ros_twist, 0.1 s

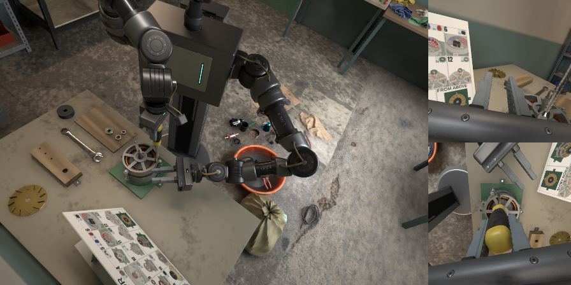R 431 28 327, 1 -1 -100, 100 -8 1, 29. L 511 57 196, 43 -90 1, -90 -43 0, 24. Base. Camera 858 215 973, -58 -1 -81, -27 95 18

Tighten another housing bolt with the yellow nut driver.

right_twist: {linear: {x: -0.022, y: 0.031, z: 0.005}, angular: {x: -0.04, y: 0.00, z: 1.39}}
right_gripper: {position: 0.000}
left_twist: {linear: {x: 0.000, y: 0.000, z: 0.000}, angular: {x: 0.00, y: 0.00, z: 0.00}}
left_gripper: {position: 0.024}
cmd_vel: {linear: {x: 0.000, y: 0.000}, angular: {z: 0.00}}
